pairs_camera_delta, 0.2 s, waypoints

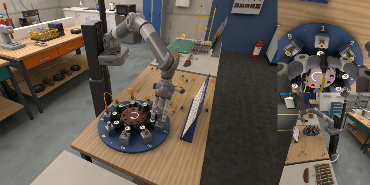R 139 90 949, -2 83 55, -37 51 -78, 8, tips 0 -16 157, 30 95 176, 0 14 160, -30 95 176. Base. Camera 1644, 0 -83 -56

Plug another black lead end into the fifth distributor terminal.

position x=-38 y=-18 z=+6 rotation rx=+1.2 ry=+4.9 rz=+8.0 grip=-8 thumb thumb_x=+0 thumb_y=+23 thumb_z=-15 index index_x=+0 index_y=+0 index_z=+0 middle middle_x=+0 middle_y=-38 middle_z=-32 ring ring_x=+0 ring_y=+0 ring_z=+0 | base forward=+0 left=+0 turn_left=+0.0
